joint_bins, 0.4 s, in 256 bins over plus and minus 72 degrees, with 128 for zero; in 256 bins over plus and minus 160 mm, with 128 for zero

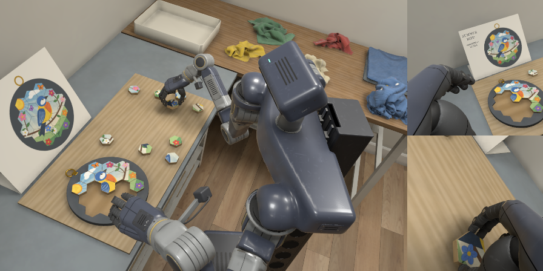R joints 92 31 -30 97 50 -101 -48, 322 -516 54, 0 0 -100, 99 10 0, 44, tips 15 16 124, 24 75 125, 7 75 125, -10 40 60, -21 40 54. L joints 62 76 -23 107 105 -102 28, 377 216 385, -2 -50 -87, -89 41 -21, 96, tips 15 12 123, 21 -106 124, 4 -106 125, -13 -107 122, -28 -104 102. Torso joints 528. Base. Camera 345 646 1122, -11 -67 -73, -99 2 13

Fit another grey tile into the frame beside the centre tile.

120 119 120 151 122 126 149 78 128 128 128 128 128 128 128 128 128 128 129 128 128 128 127 128 128 128 128 128 128 128 255 128 128 128 128 128 128 128 128 128 128 128 128 128 128 128 128 128 128 128
